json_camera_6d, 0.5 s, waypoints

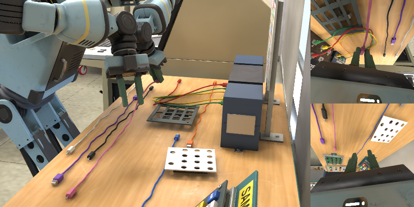R -59 -6 1091, 18 97 -16, 94 -12 32, 31. L 10 -92 1514, 32 70 64, -76 -22 62, 15. Base. Camera 528, 0 -94 -33
{"right": {"position": [-0.059, -0.006, 1.091], "rotation": [-0.296, 0.204, 0.933, 0.939, -0.118, 0.323], "gripper": 0.031}, "left": {"position": [0.010, -0.092, 1.514], "rotation": [-0.570, 0.680, -0.460, -0.757, -0.219, 0.615], "gripper": 0.015}, "base": [0.000, 0.000, 0.000]}

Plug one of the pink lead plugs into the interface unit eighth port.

{"right": {"position": [-0.059, -0.006, 1.091], "rotation": [-0.296, 0.204, 0.933, 0.939, -0.118, 0.323], "gripper": 0.031}, "left": {"position": [0.087, -0.102, 1.470], "rotation": [-0.835, 0.547, -0.060, -0.269, -0.310, 0.912], "gripper": 0.000}, "base": [0.000, 0.000, 0.000]}
